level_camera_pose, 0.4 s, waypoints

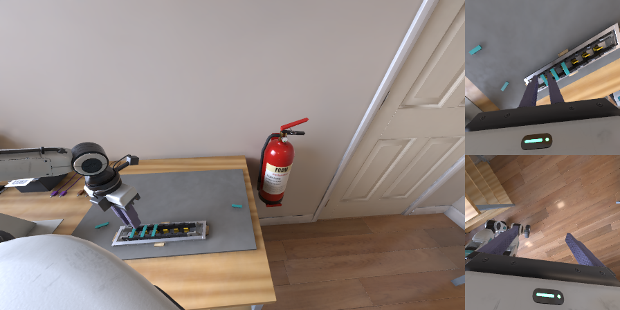R 463 267 -53, 0 100 0, 85 0 -52, 128. L -323 490 292, 0 100 0, 94 0 -33, 24. Base. Head 31 37. Camera 560, 0 60 80, 100 0 0
R616567237500600500585500448128 L419623323500600500594500467024 B500500500 E500500

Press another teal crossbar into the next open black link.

L394622327500600500558500418024
